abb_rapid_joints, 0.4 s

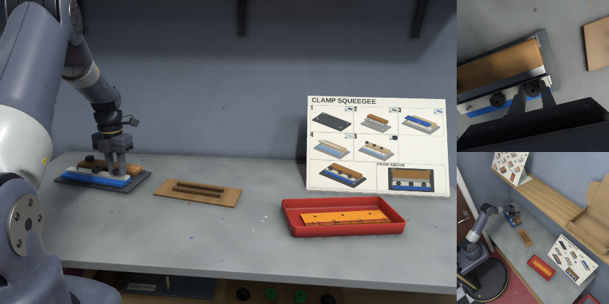R joints -12 59 62 -1 59 -154, 619 112 52, 0 -1 -100, -24 -97 1, 29. Torso joints 528. Base. Camera -174 -291 458, 92 7 -38, 8 -100 1
MoveAbsJ [-11.5,59.0,62.1,-0.6,58.9,-154.3], vmax, fine, tool0;
g_MoveTo 28.7;
Set_torso [527.6];
Set_base [0.0,0.0,0.0];

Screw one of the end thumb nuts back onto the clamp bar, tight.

MoveAbsJ [-11.6,59.0,62.0,-0.8,59.0,-102.2], vmax, fine, tool0;
g_MoveTo 24.9;
Set_base [-0.1,-0.1,0.0];
